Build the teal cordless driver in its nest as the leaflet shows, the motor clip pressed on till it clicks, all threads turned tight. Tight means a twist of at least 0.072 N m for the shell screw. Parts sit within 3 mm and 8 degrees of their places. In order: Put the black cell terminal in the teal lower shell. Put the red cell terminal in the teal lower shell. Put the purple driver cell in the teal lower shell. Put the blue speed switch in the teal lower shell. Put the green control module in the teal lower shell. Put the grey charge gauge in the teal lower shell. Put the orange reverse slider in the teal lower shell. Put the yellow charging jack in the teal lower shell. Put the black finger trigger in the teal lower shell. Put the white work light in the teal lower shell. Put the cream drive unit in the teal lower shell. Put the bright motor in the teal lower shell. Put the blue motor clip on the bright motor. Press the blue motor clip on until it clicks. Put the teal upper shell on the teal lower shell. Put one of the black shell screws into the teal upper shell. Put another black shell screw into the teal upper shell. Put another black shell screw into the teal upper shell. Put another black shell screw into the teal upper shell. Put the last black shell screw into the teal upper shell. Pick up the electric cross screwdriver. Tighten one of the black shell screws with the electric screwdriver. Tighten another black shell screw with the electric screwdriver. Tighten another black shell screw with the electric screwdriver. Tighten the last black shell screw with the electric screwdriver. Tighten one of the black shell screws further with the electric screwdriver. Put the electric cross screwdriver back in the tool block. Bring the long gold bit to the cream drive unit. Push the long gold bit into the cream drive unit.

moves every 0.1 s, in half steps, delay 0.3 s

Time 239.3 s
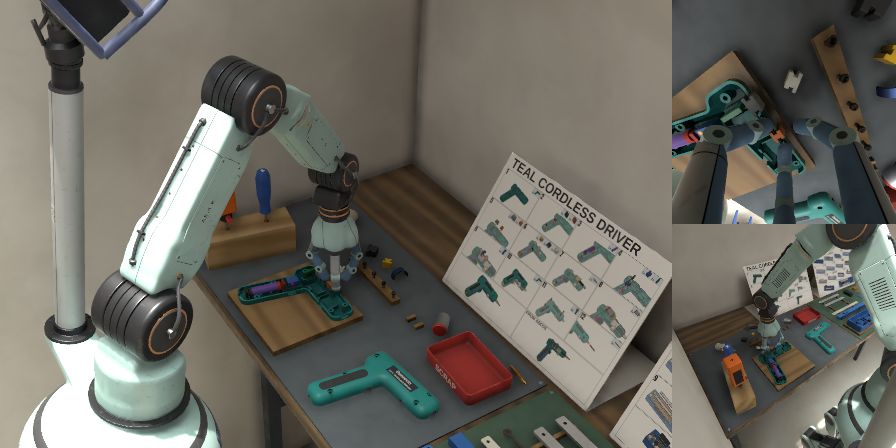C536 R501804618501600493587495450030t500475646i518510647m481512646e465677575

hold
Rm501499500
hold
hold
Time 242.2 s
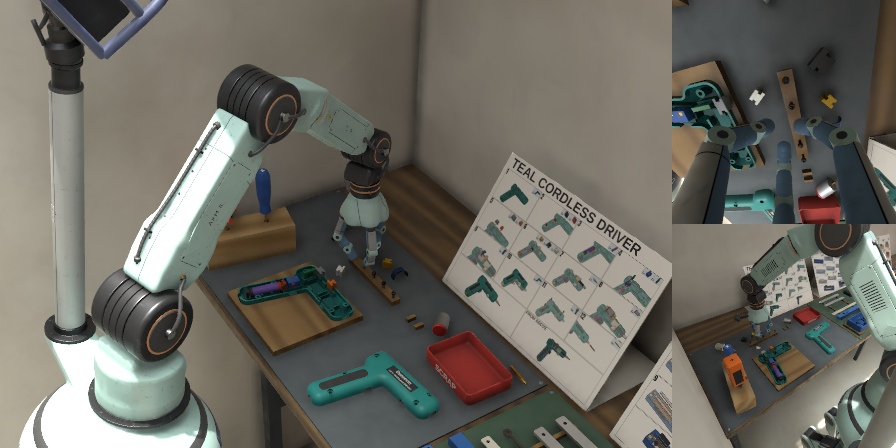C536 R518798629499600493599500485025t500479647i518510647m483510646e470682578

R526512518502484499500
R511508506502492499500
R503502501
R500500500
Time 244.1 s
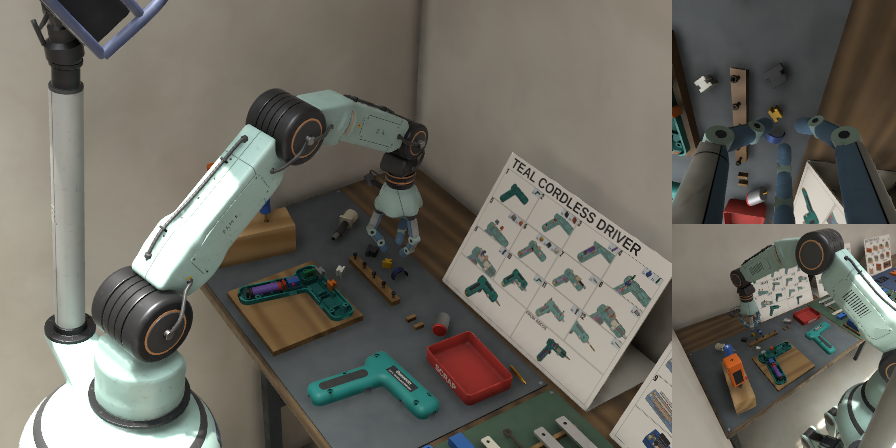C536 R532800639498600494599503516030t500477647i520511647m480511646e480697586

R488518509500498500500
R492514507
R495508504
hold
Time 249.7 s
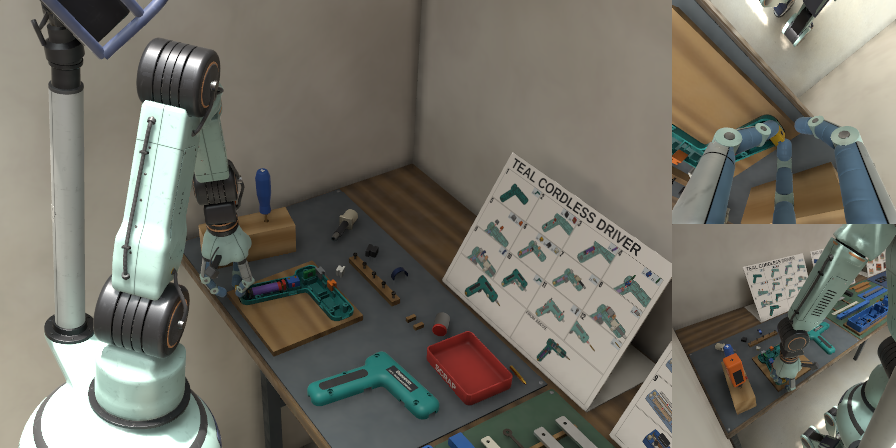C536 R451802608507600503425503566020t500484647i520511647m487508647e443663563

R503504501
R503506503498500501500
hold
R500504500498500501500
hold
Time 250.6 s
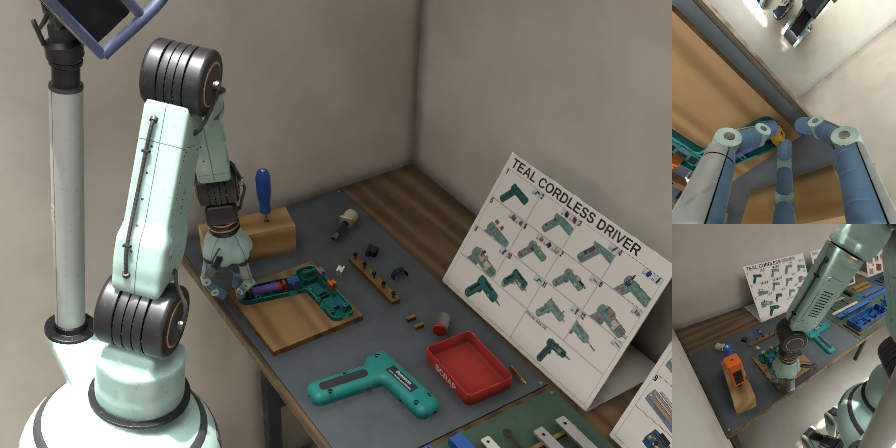C536 R451803608506600501425504566020t500484647i520511647m487508647e444664565

hold
R500502500
R500504500
hold
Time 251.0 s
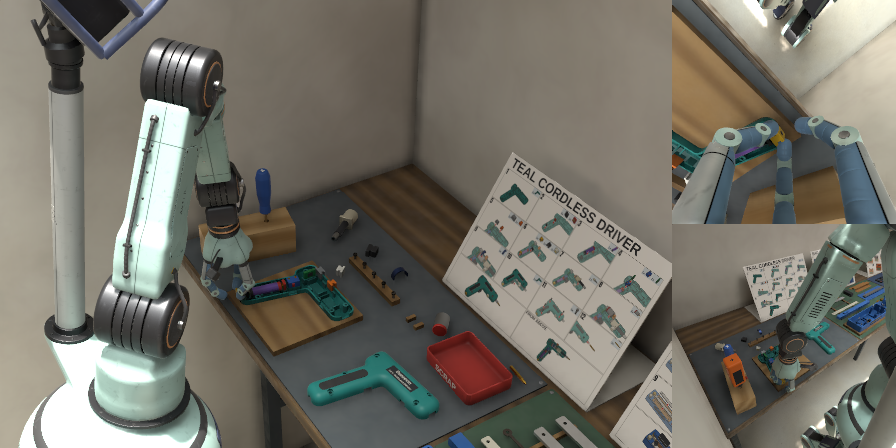C536 R451804608506600501425503566020t500484647i520511647m487508647e444664566

hold
hold
Rt500490500m494503500
Rt500488499m491505500
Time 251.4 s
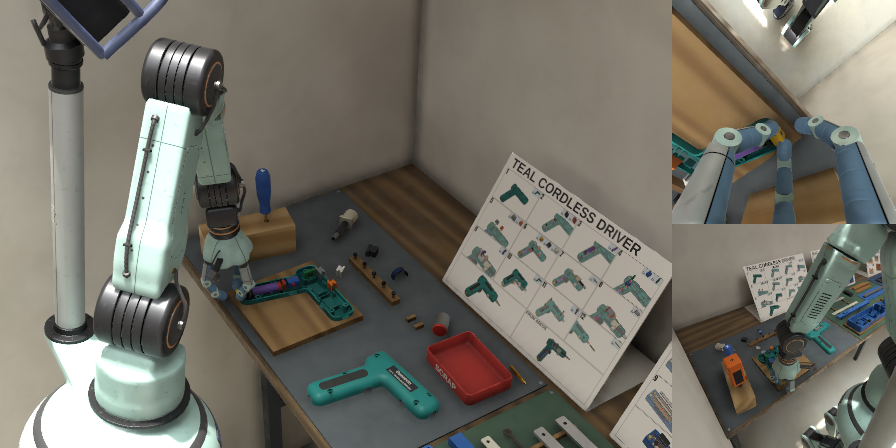C536 R451804608506600501425503566020t500484647i520511647m487508647e444665566

Rt500489498
Rt500497500m496503501
Rt500503501m501500500
Rt500506501m503498500
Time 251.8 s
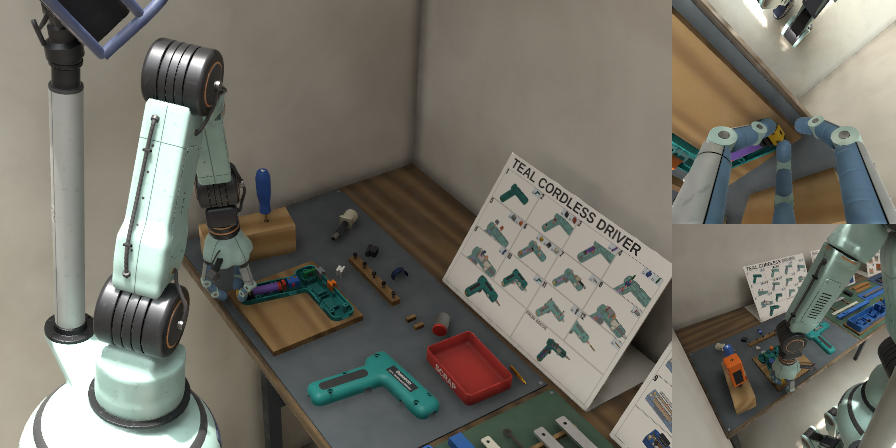C536 R451804608506600501425503566027t500477646i520511647m483510646e444665566

hold
hold
hold
hold
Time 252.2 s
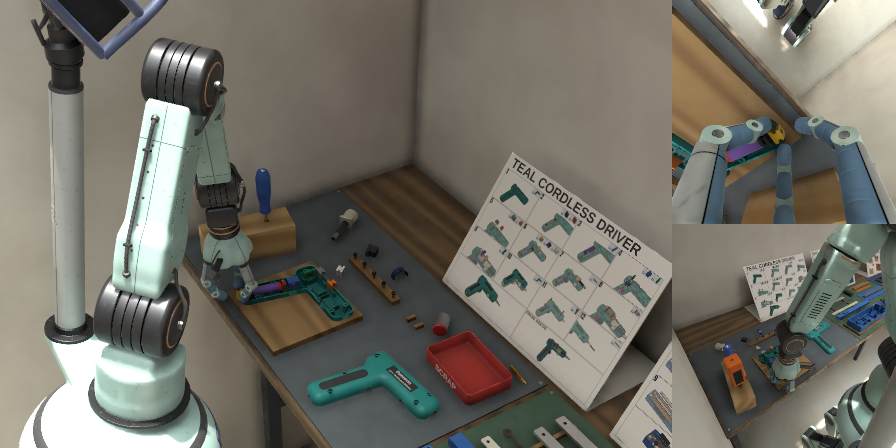C536 R451804608506600501425503566031t500476647i520511647m480512647e444665566

R500494500
R500484500
R505478502500504500500
R514476508500510500500
R540478521501526502500
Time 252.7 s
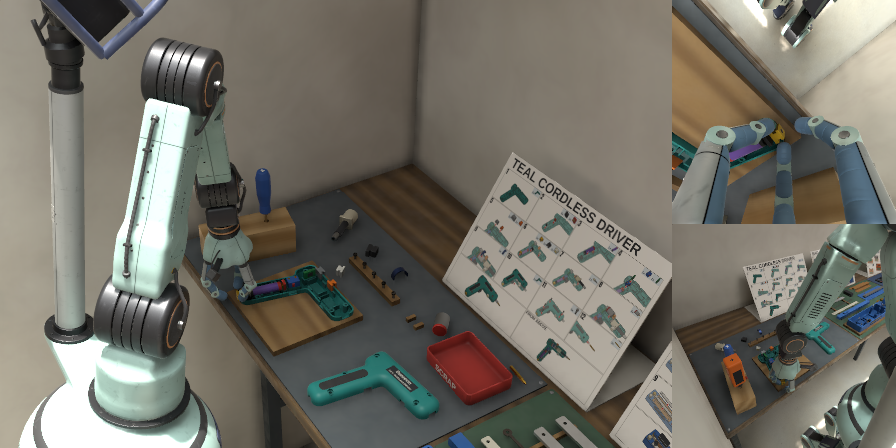C536 R451804608506600501425503566028t500479646i520511647m482511647e444664566

R566484533503542501500
R587492544503556503500
R599498552503564503500
R604500554501568504500
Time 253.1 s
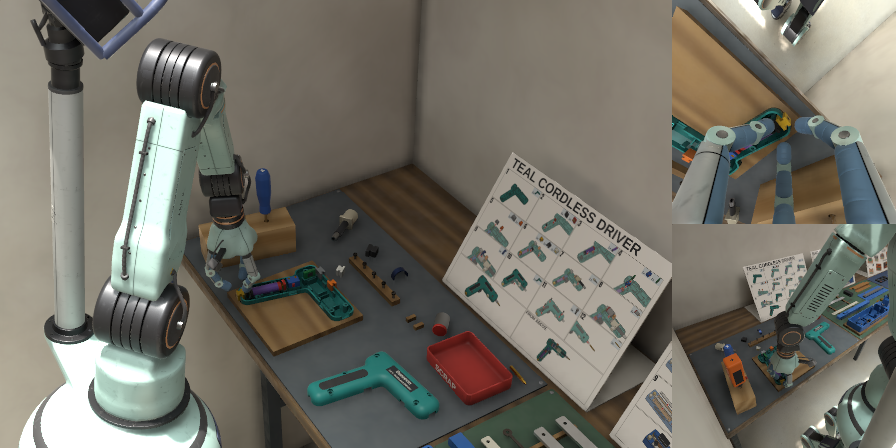C536 R455799611506600501432503573028t500479646i520511647m482510647e444663563

R607502556501570502500
R606502554503570501500
R606500554503570501500
R606500554503568501500
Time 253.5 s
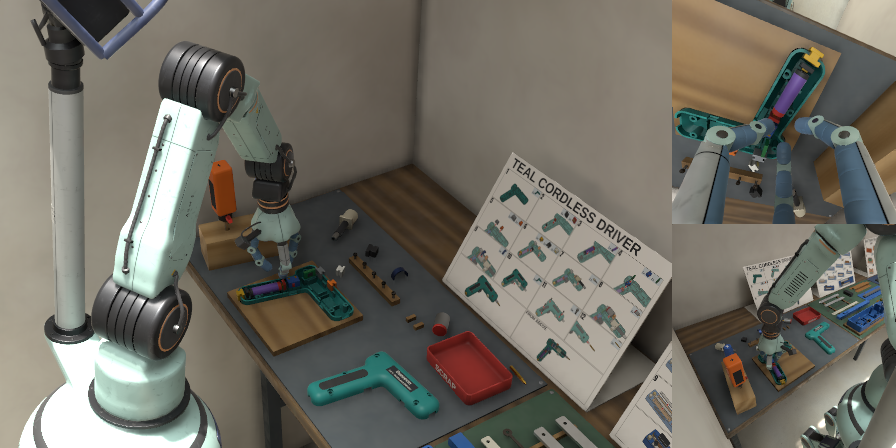C536 R476798621503600501472500596028t500479646i520511647m482510647e452668569

R606502554501568502500
R601502551501566502500
R596502549502562499500
R583502543502554499500
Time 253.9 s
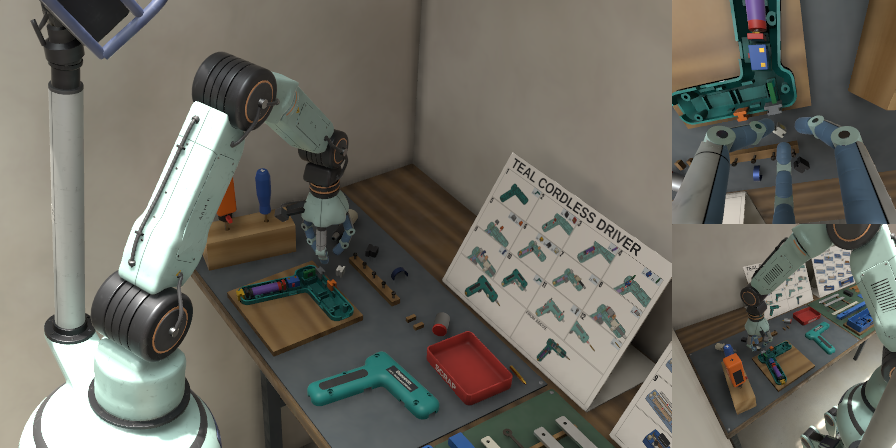C536 R499798633502600500525499597028t500479646i520511647m482510647e463677577

R565504535500542500500
R543508522500528500500
R524512512502516499500
R510506505502506499500
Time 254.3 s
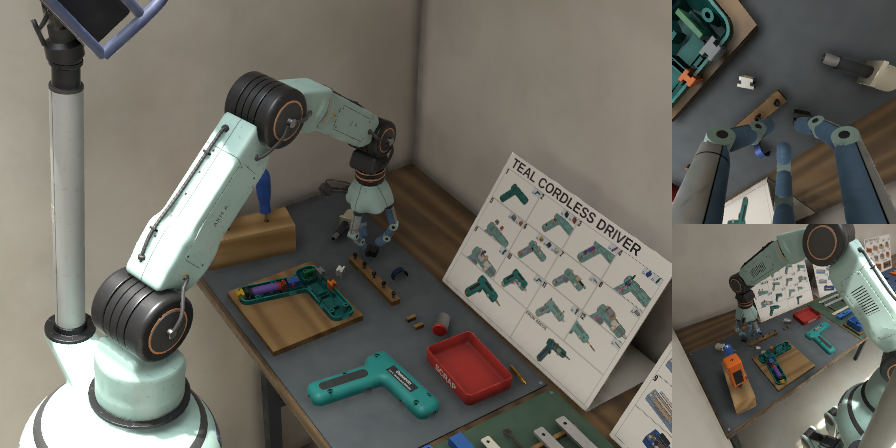C536 R520799643500600500566500575028t500479646i520511647m482510647e473690585

R503502501
hold
hold
R496504501t500496500i502501500m496502500
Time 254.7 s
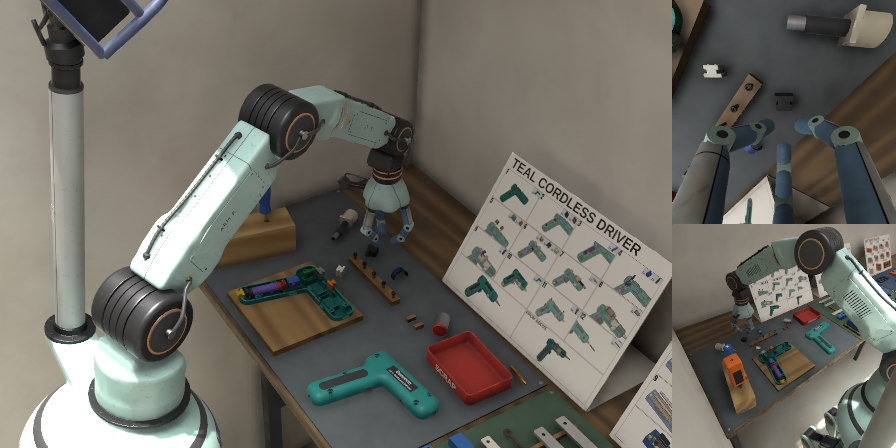C536 R526801646500600500576500565028t500479646i520511647m482510647e477696587

R493510503500502500500
R488520502
R484526504500502500500
R486530503
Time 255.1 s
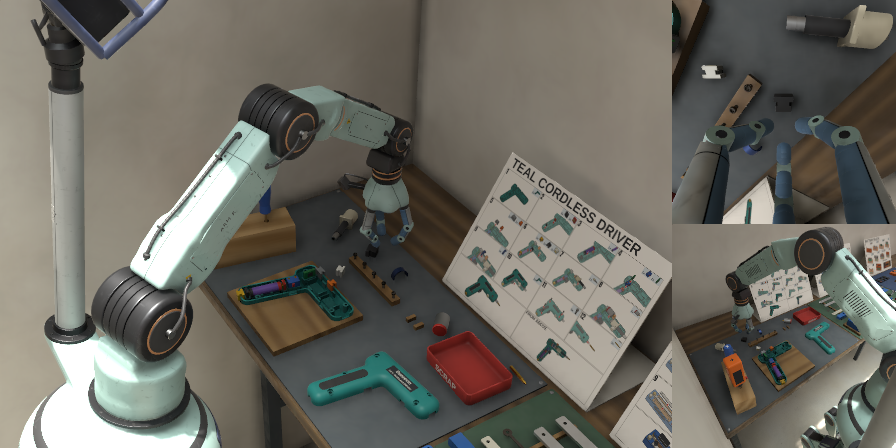C536 R526801646500600500576500565030t500477646i521512647m480511647e477696588

R493528503
R496522501
R500514500
R500506500
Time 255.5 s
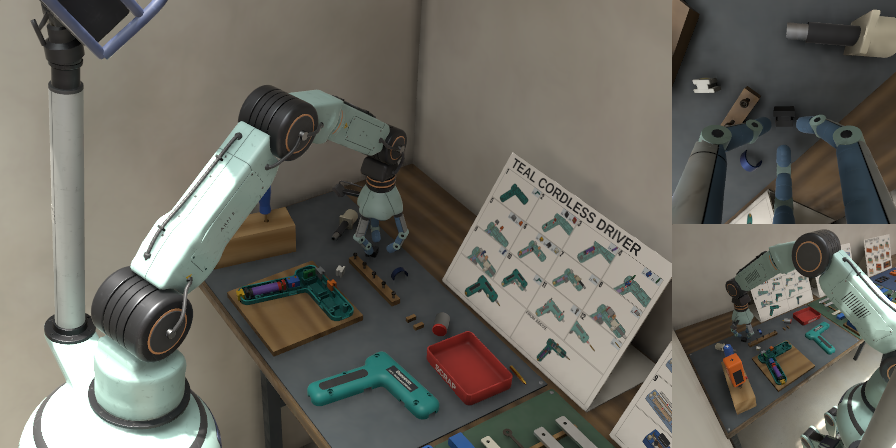C536 R523807647500600500577500564034t500475646i522513647m478512647e477697589

hold
hold
Rt500506500i495497500m499501500
hold
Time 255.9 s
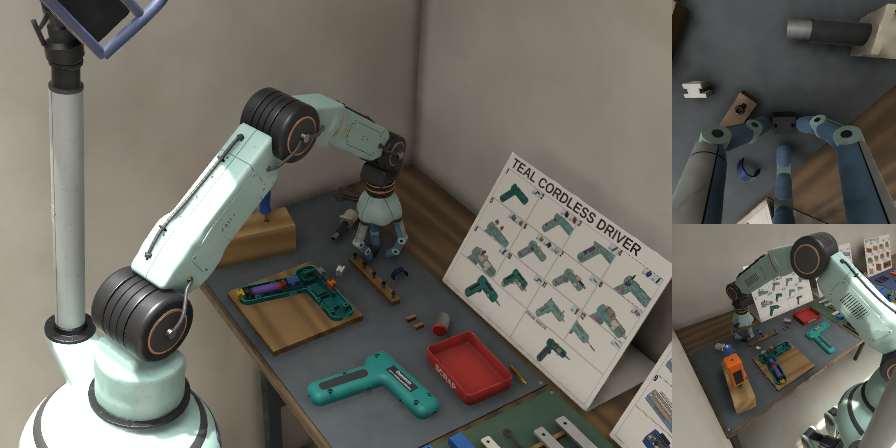C536 R523809647500600500577500564035t500475646i522513647m478512647e477699590

hold
hold
Rt500503500i496498499
Ri495497498
Rt500504500i494496497
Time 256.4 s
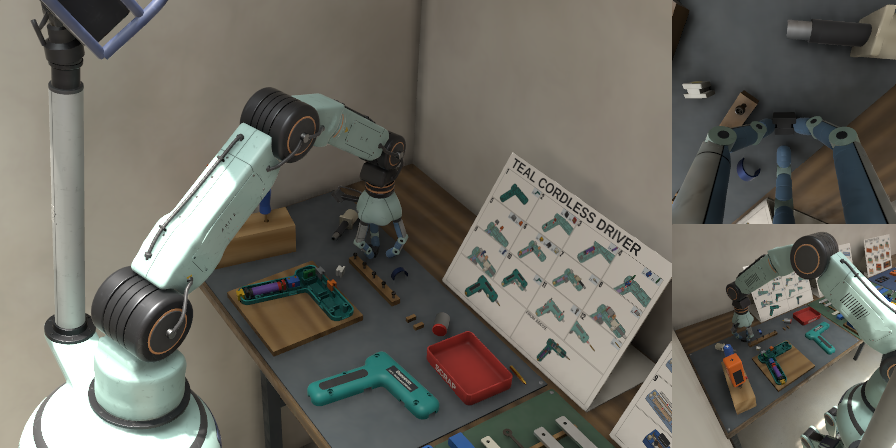C536 R523809647500600500577500564029t500480647i518511647m477513647e477699590

Rt500504499i494494496
Ri495493496
Rt500505498i496492497
hold
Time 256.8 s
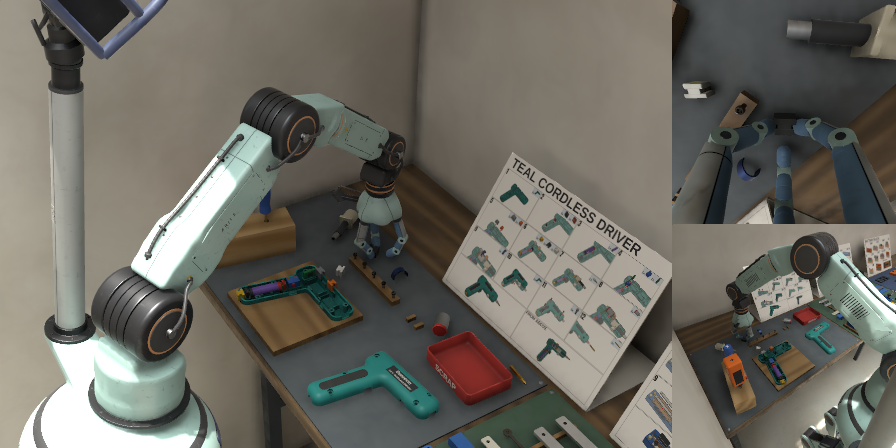C536 R523809647500600500577500564028t500481647i516511647m477513647e477699590

hold
R499486498
R494470496500504500500
R478454481500514500500
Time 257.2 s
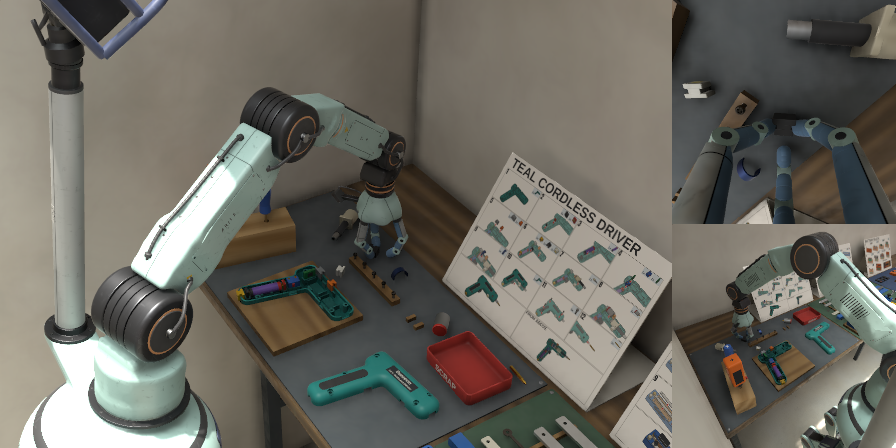C536 R523809647500600500577500564027t500481647i516510646m477513647e477699590

R457448461500524500500
R434462440500538500500
R415484423499550503500
R408498417499554503500
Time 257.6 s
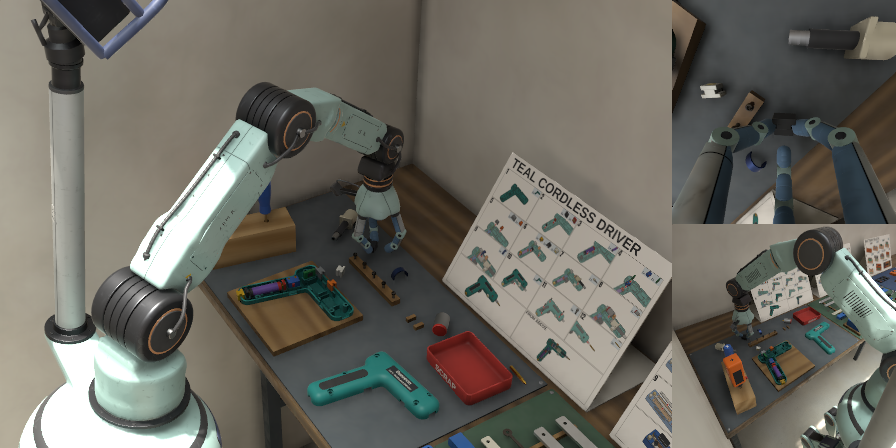C536 R521804645500600500580500560027t500481647i516510646m477513647e475694587

R409500419499554503500
R409500419499552503500
R414502421499550503500
R427506432497544503500
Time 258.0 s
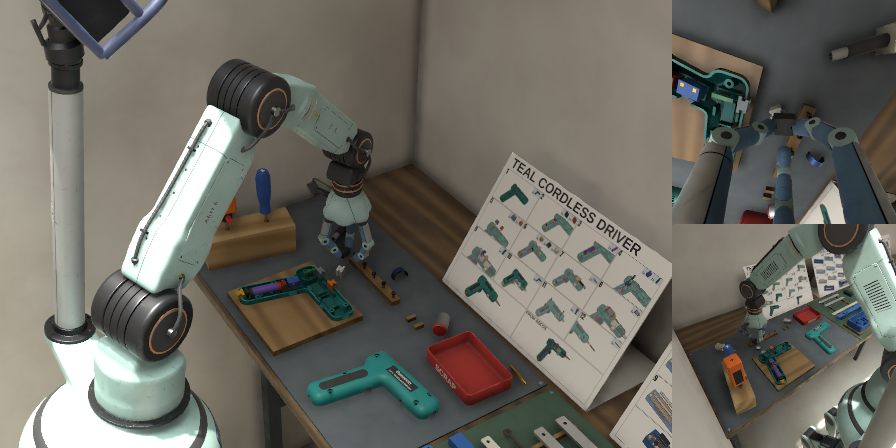C536 R504798630500600500595500530027t500481647i516510646m477513647e465678577

R441512447497534503500
R464518469498520501500
R484518485500510500500
R494512496499504503500
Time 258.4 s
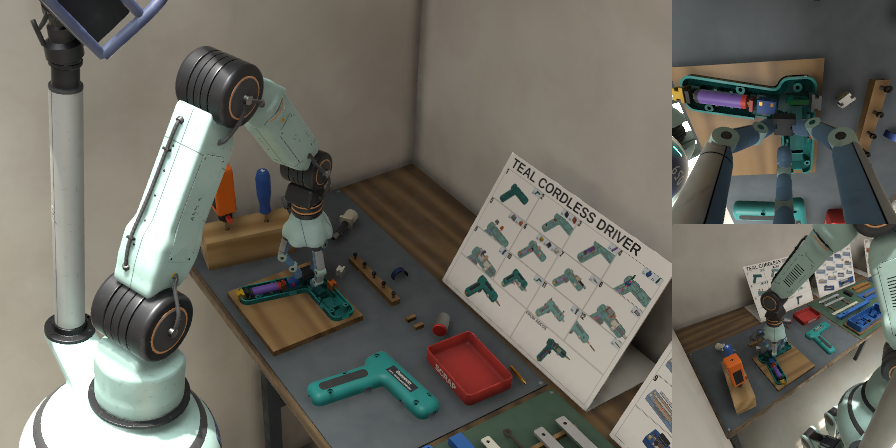C536 R485799614499600500600501493027t500481647i516510646m477513647e456668567

hold
hold
R500500500
hold
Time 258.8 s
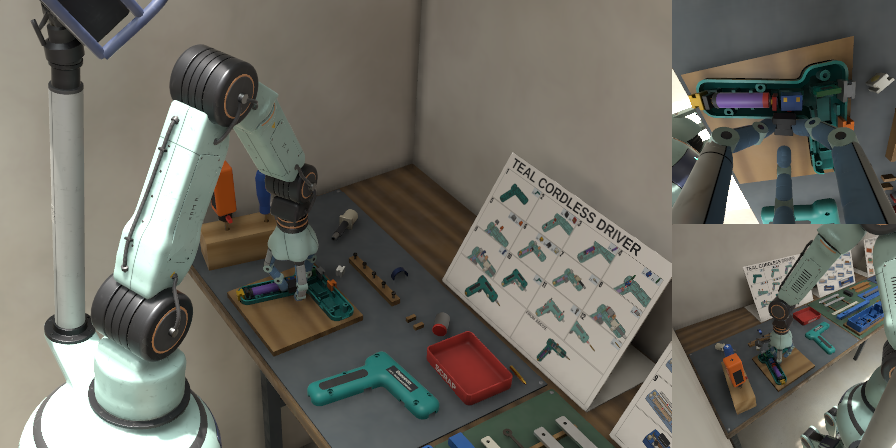C536 R480802609499600500598501483027t500481647i516510646m477513647e455668566

R502502499
R502504499498500501500
hold
R500504500498498501500
hold
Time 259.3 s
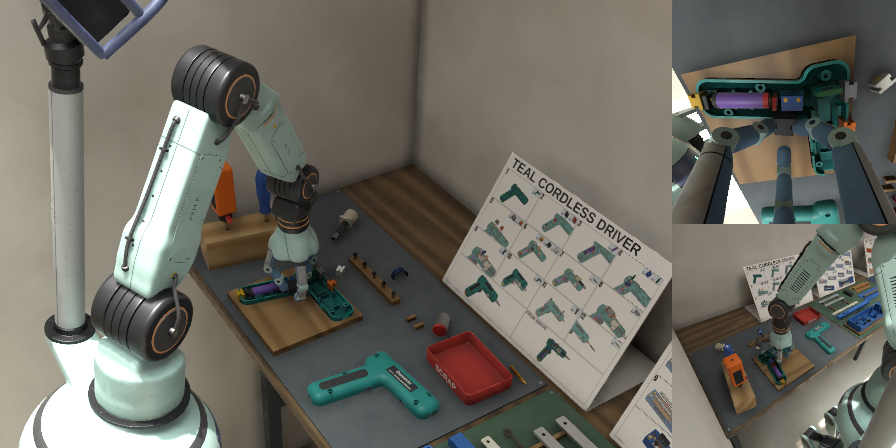C536 R480803609498600499598502483027t500481647i516510646m477513647e456668566

R500504500
hold
R500502500
R500502500
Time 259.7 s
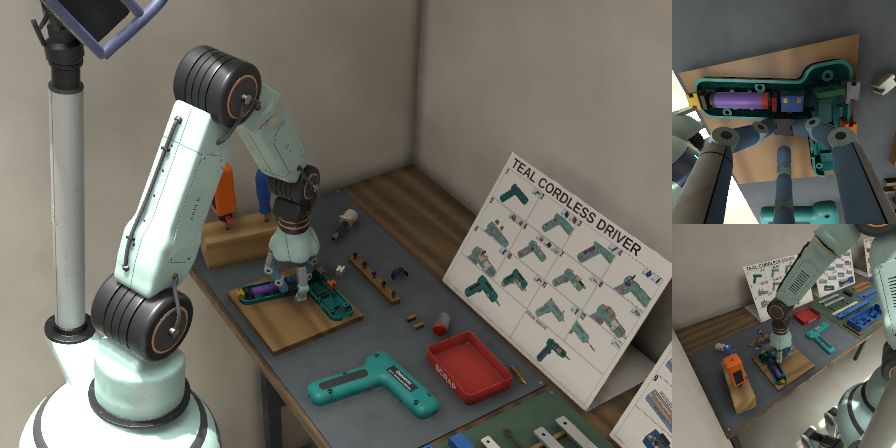C536 R480803609498600498599502484027t500481647i516510646m477513647e456669567

R500504500
hold
R500502500
R500502500
R500504500
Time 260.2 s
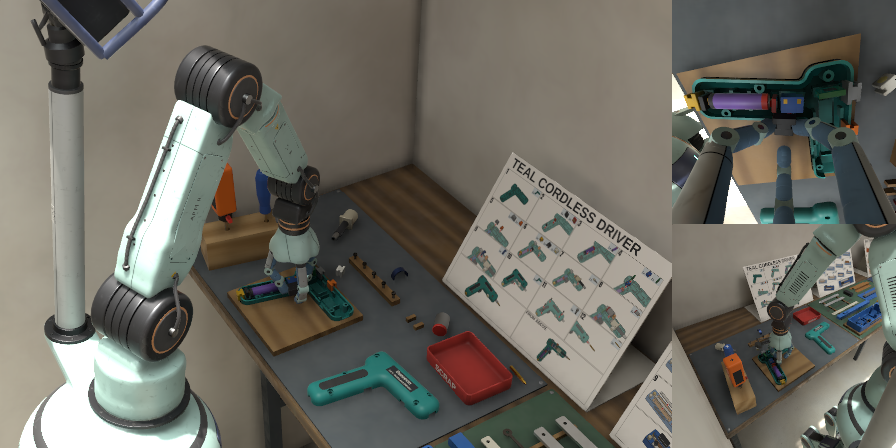C536 R480804609498600498599502484027t500481647i516510646m477513647e457669568

hold
R500500500t500500499i500500501
hold
Rt500501498i500499501
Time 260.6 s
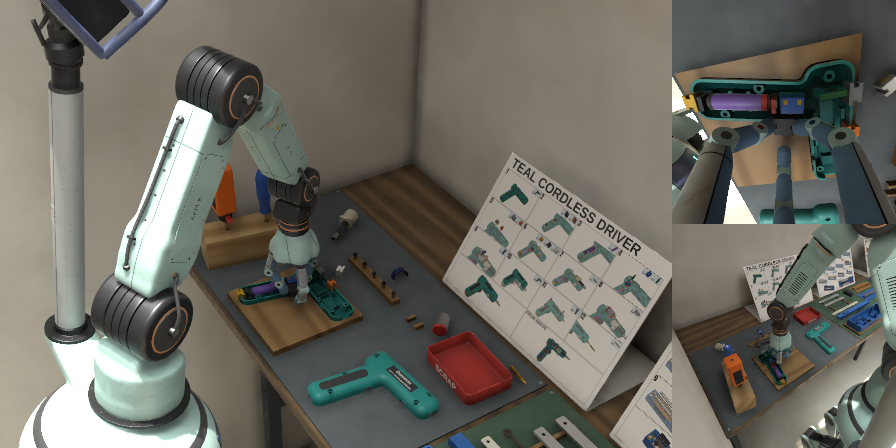C536 R480804609498600498599502484027t500481647i516510646m477513647e457669568

Rt500503497
Rt500504497i500498500
Rt500506498i500497499
Rt500498500i505501500
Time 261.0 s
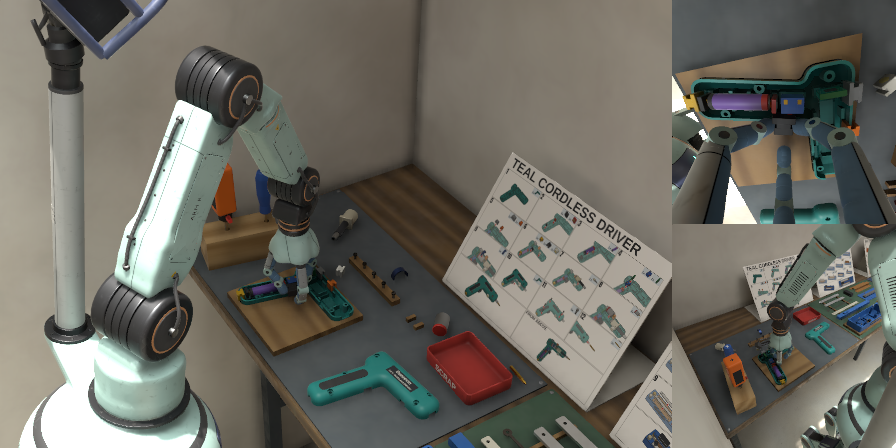C536 R480804609498600498599502484029t500479647i517510647m477513647e457669568

Rt500493501i508502500
Rt500488501i509503500
Rt500491501i508504500
Rt500499501i505505501
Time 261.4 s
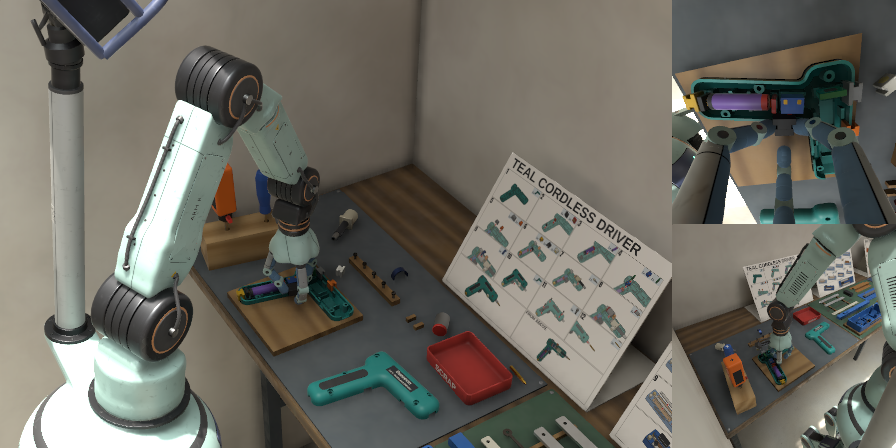C536 R480804609498600498599502483028t500480646i518511647m477513647e457669568

Rt500504500i500504502
Rt500505500i494502502
Ri490500502
R501502497i490500501
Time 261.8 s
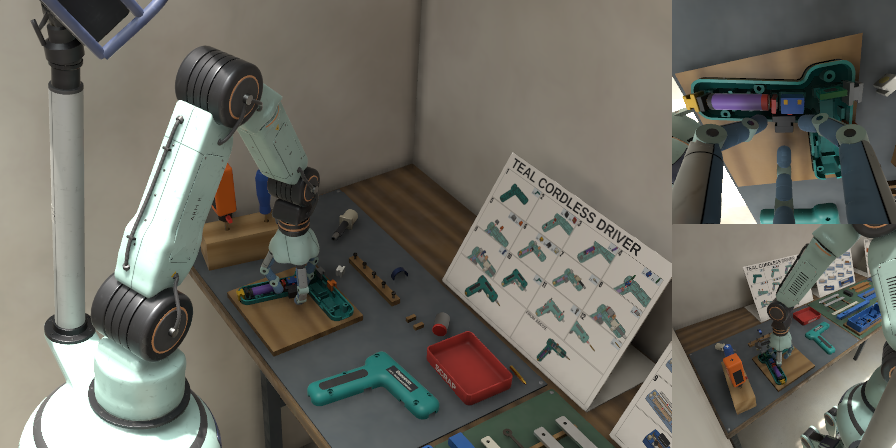C536 R480804609498600498599502483041t500470647i525513646m477513647e457669568

Ri490497500
Ri492496499
Ri498496498
Ri505499499
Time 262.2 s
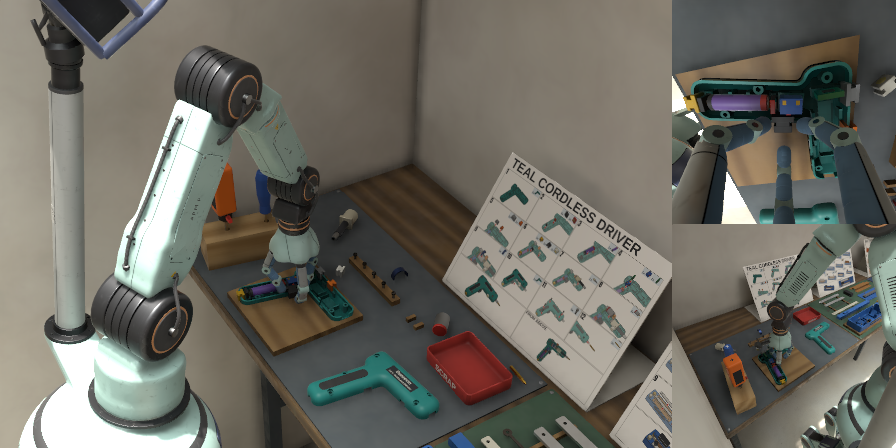C536 R480804609498600499599502484034t500475647i518513649m477513647e457669567

Ri511499499
Ri509502499
Ri509506500
Ri504505501
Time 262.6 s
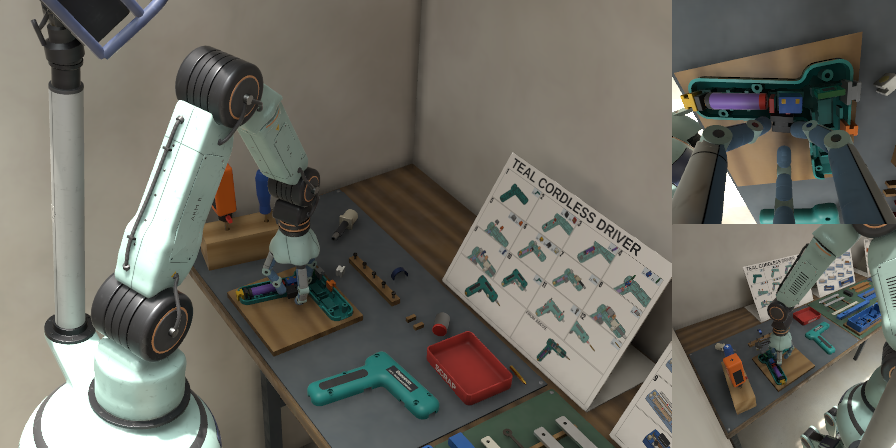C536 R480804609498600498599502484030t500475647i513510647m477513647e457669568

Ri500502501
Ri497499501
Ri495498501
Ri494498500
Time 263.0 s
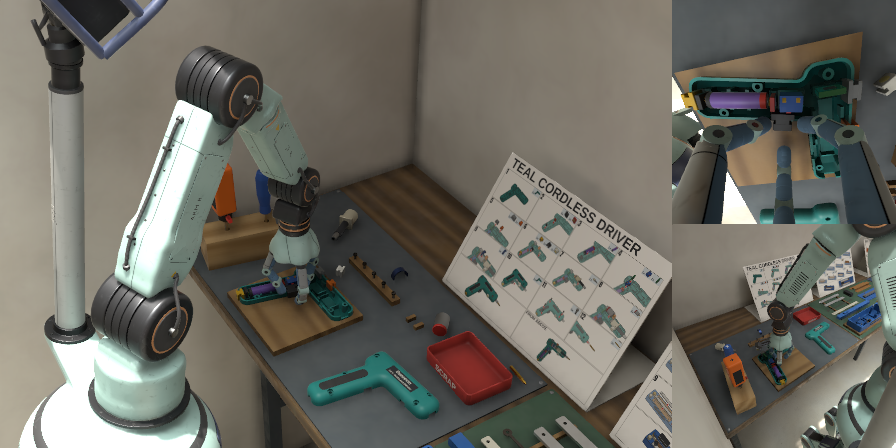C536 R480804609498600498599502484036t500475647i523514646m477513647e457669568

Ri493498499
Ri495498498
Ri499500498
Ri503501499
Ri505501501
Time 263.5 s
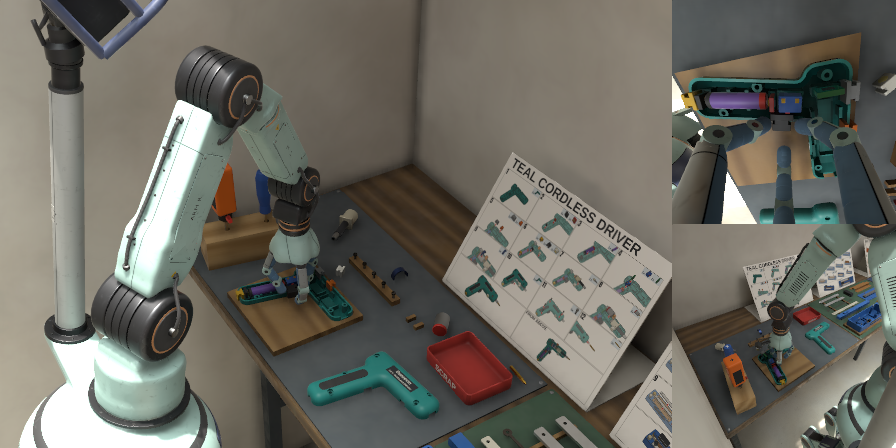C536 R480804609498600498599502484033t500475647i518512647m477513647e457669568

Ri505501501
hold
R500494500
R501486502
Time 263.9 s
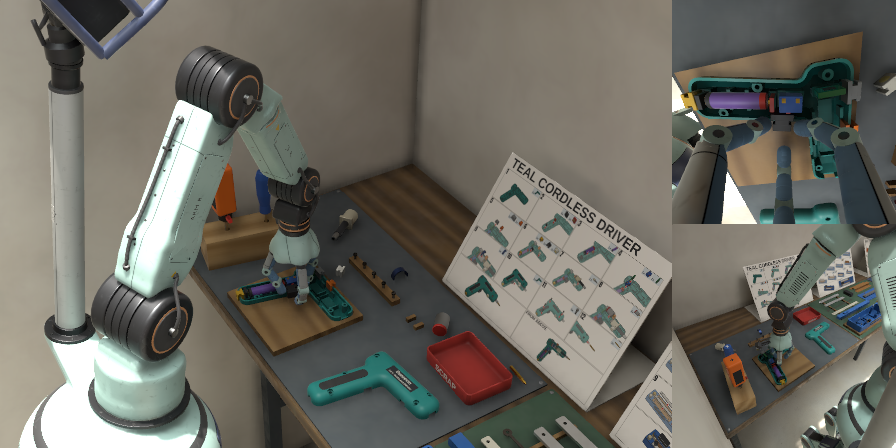C536 R480804609498600498599502484033t500475647i518512646m477513647e457669568

R503480503499502498500
R507478508
R523478526501506497500
R541482546500514496500
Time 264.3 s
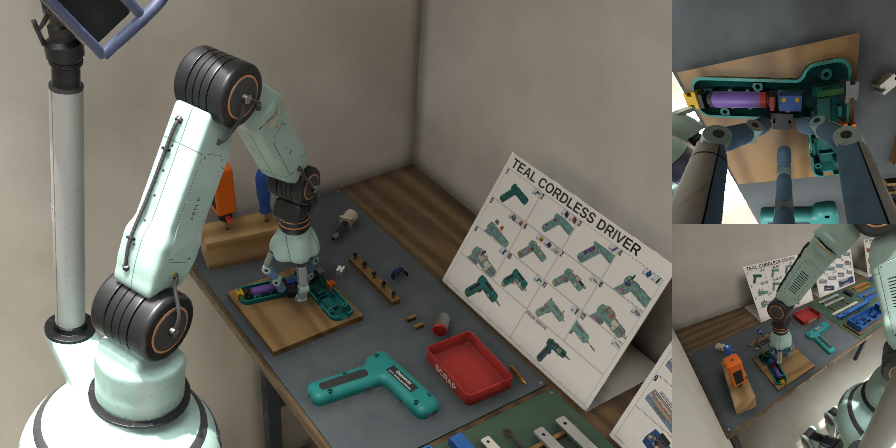C536 R480803609498600498599502484035t500475647i521512647m477513647e456669567

R555490560499518492500
R561498569501518491500
R555504560501516491500
R546506549502514493500
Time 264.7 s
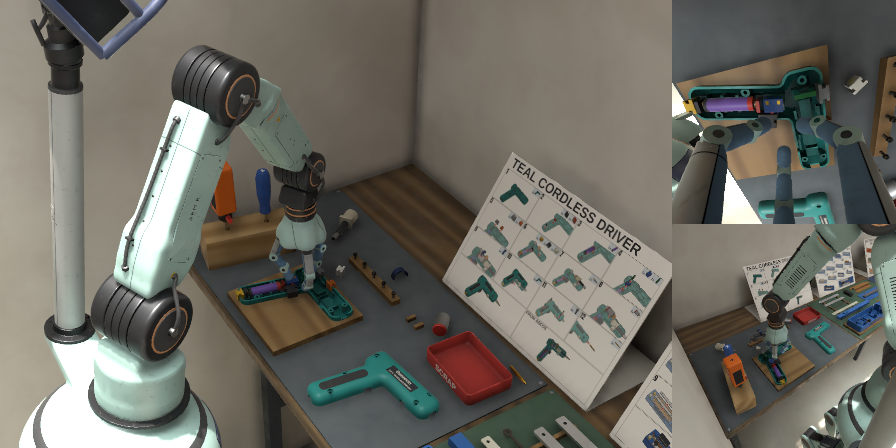C536 R486798614500600498598499478035t500475647i521512647m477513647e456669567

R530508534502510495500
R518510519501506497500
R507508508
hold
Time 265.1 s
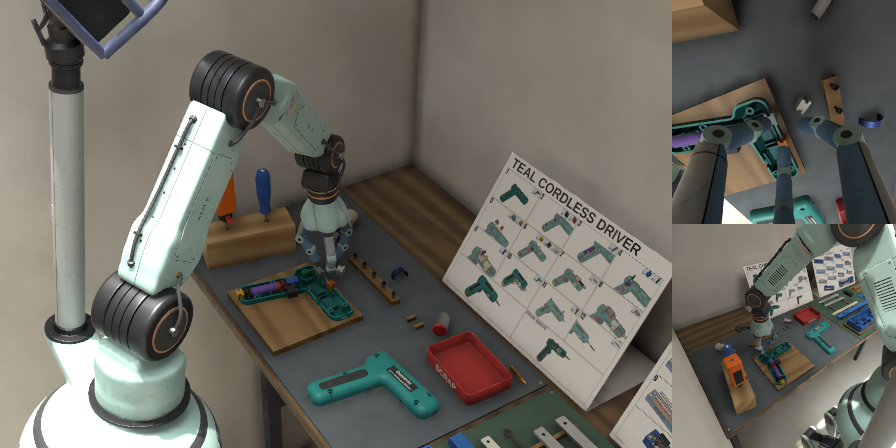C536 R498799627506600498594494466035t500475647i521512647m477513647e461675575

hold
Rm502499500
hold
hold
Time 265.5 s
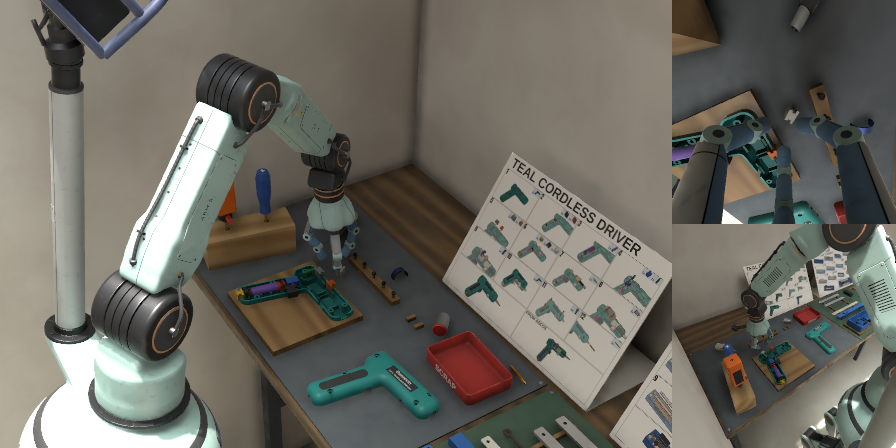C536 R500800630507600498593493463035t500475647i521512647m477513647e463677577

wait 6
R501502502t500503499i497498499m504498499
R500506504t500507498i492495497m508495497
R499514509t500503499i497498499m503498499
R499518513500502500500t500499501i502501501m498501501
R499518513t500497501
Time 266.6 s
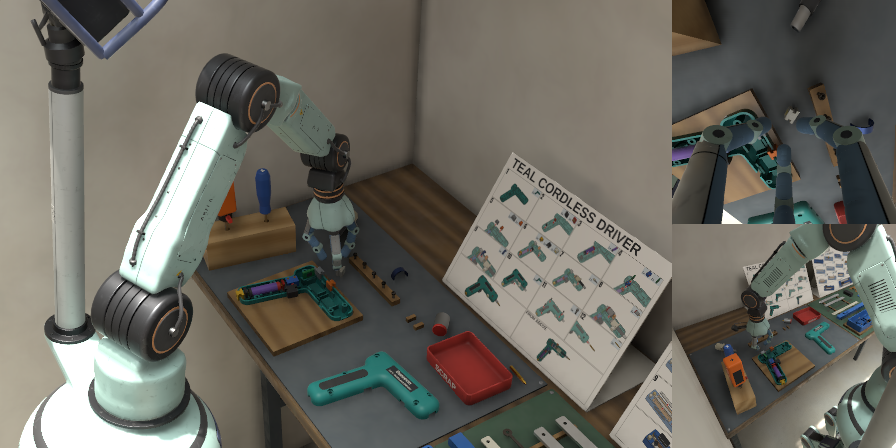C536 R500800630507600498593493463032t500475647i521512646m479512647e463677577

R500514511
R500508504
hold
hold
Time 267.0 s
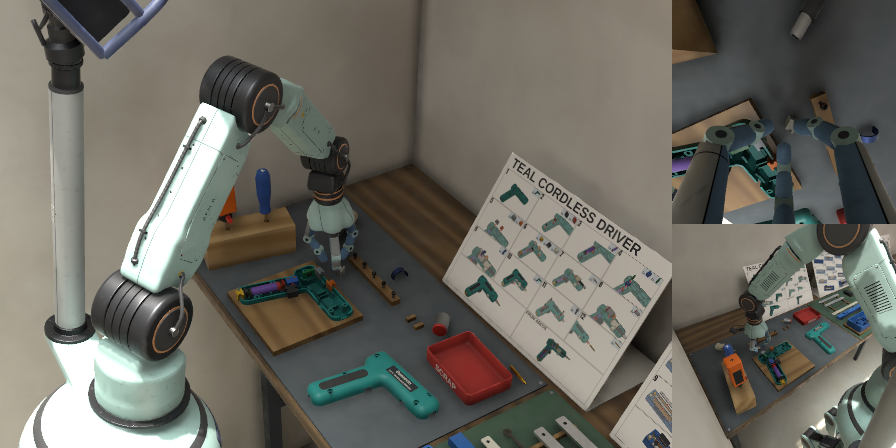C536 R500804632507600498593493463028t500478646i519511646m481511646e464680580

R500500500
R500504500
R500508500
R500510500
R502510499
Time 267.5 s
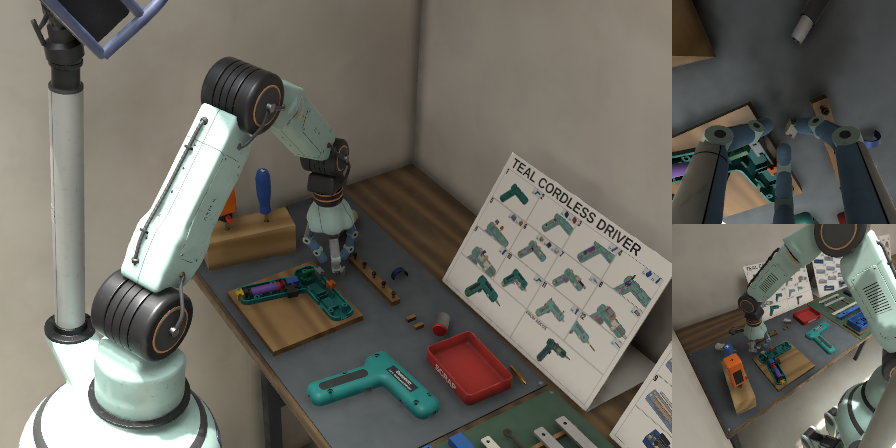C536 R500805633507600498593493463030t500477646i520512647m480511647e464680581

R502512499
R500512500
R500510500
R500506500
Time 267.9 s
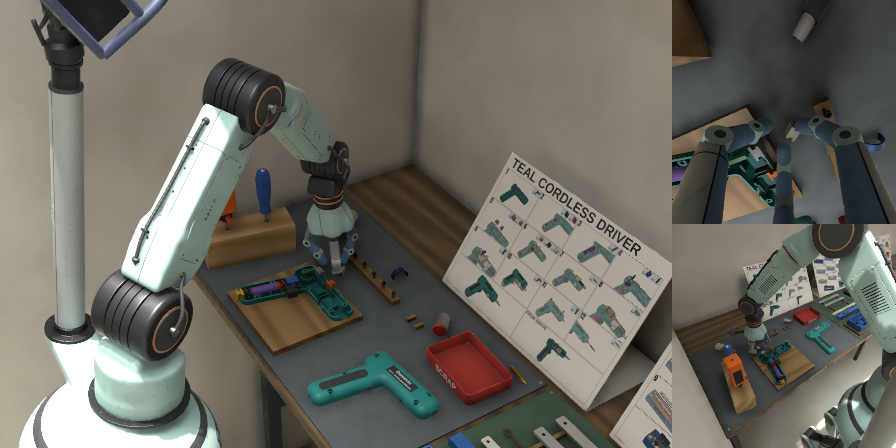C536 R500807633507600498593493463030t500477646i520512647m480511647e464681582

hold
hold
R500500500
hold
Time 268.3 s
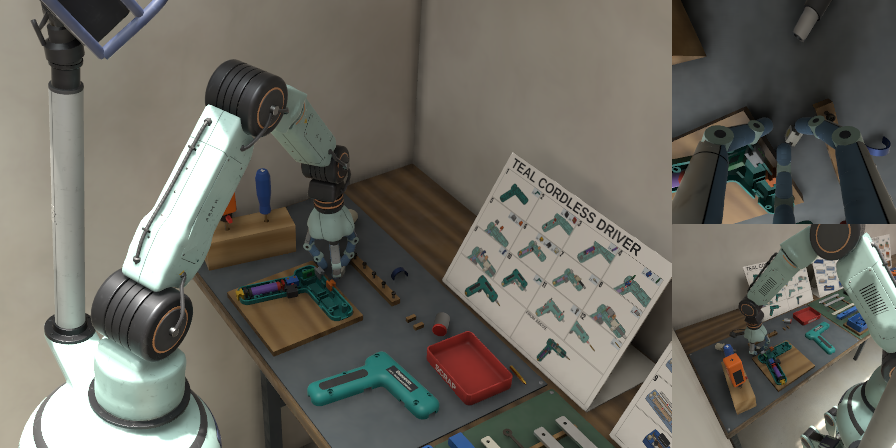C536 R500809633507600498593493463030t500477646i520512647m480511647e465682583

Rt500499500i493496500m506496500
hold
Rt500499500
Rm504498499
Ri495497499m506498499
Ri493497498m508498498
Ri491497497m510498497
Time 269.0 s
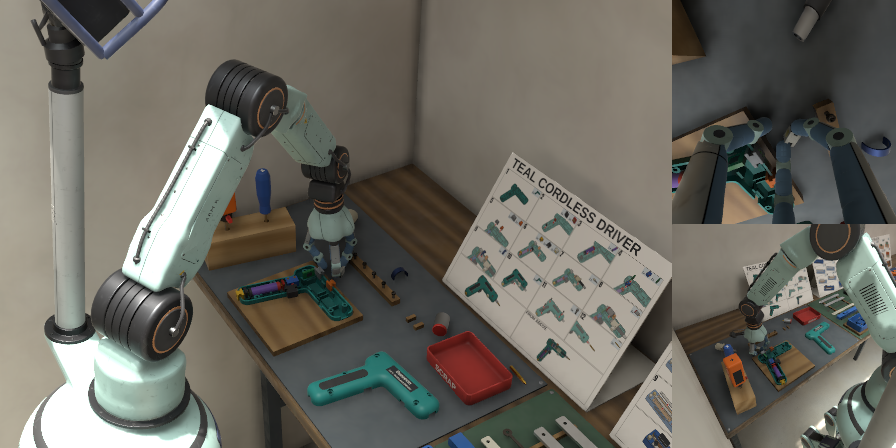C536 R500809633507600498593493463024t500476646i516509647m484508647e465682583

Ri490498496m511499496
Ri489499496m512499495
Ri487500495m512500494
hold
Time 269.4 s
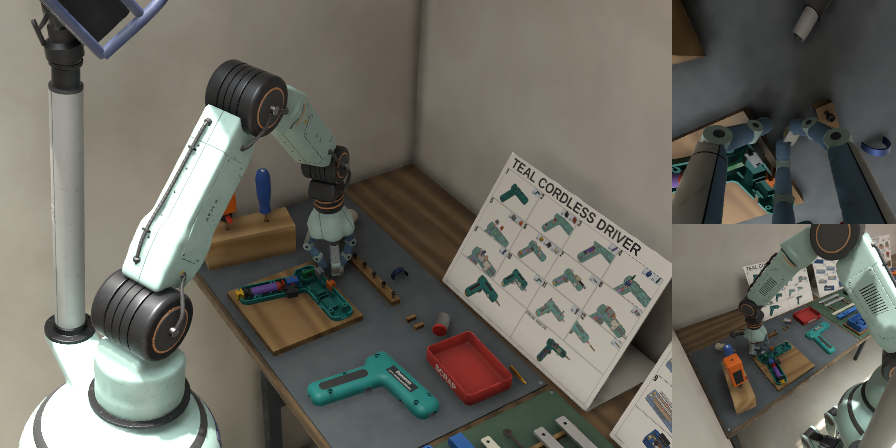C536 R500809633507600498593493463022t500476646i515507647m485507648e465682583

hold
R500488500
R496472495500496500500
R490454478502482499500
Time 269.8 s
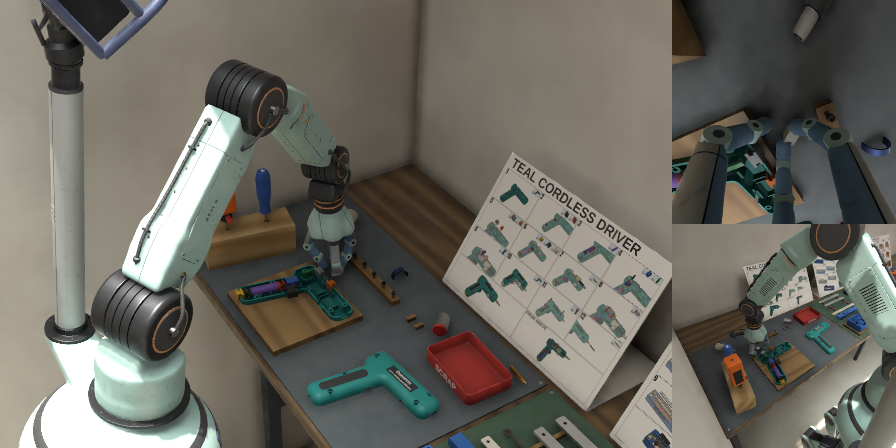C536 R500809633507600498593493463022t500476646i515508647m486508647e465682583

R485448456502464499500
R481460432500446500500
R479482416500432500500
R478496410502428499500
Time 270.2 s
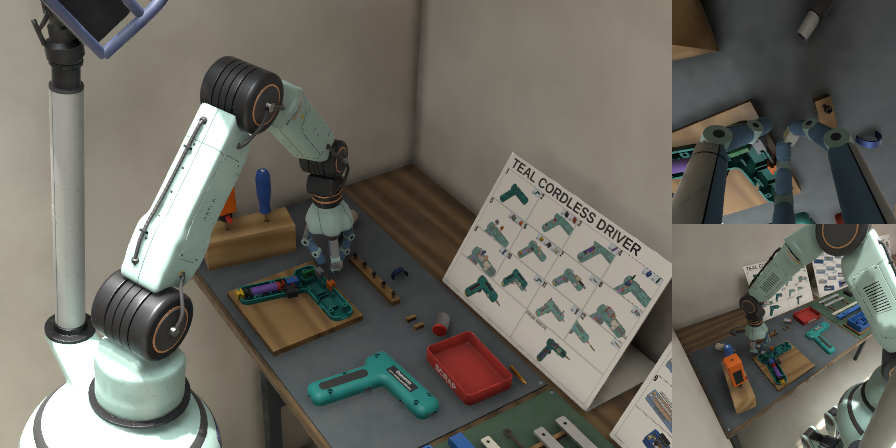C536 R499803631507600499595493468022t500476646i515508647m486508647e463678579

R478502414502432499500
R480506426500440500500
R487512443500452500500
R493518466499470498500
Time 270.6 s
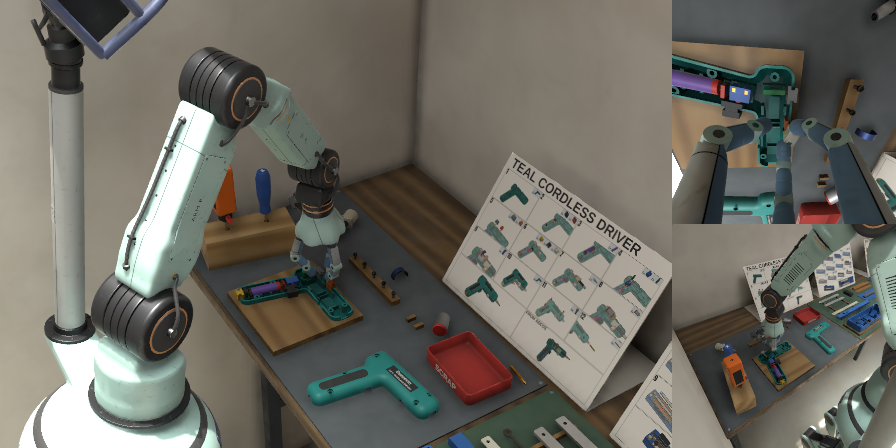C536 R494798614507600504599493514022t500476646i515508647m486508647e458668565

R498518484499484498500
R500512494
hold
hold
